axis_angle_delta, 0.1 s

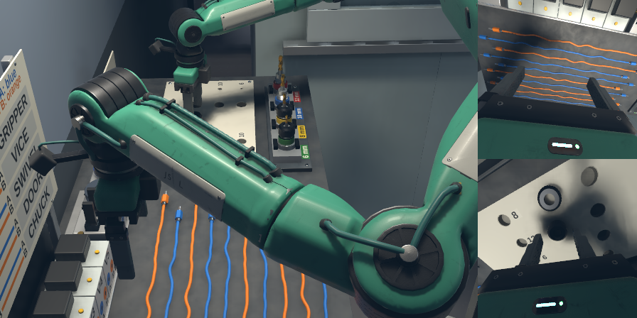R 597 -369 924, 0 -1 -100, -25 -97 1, 53. L 619 296 1118, 0 0 -100, 0 -100 0, 110. Base. Camera 456 890 1676, 2 -81 -59, -100 -1 -2

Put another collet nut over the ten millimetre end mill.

right position: 0.0 0.0 -1.2; rotation: -0.19 -0.55 -0.81 0.1
left position: 0.0 0.0 0.0
base: 0.0 0.0 0.0
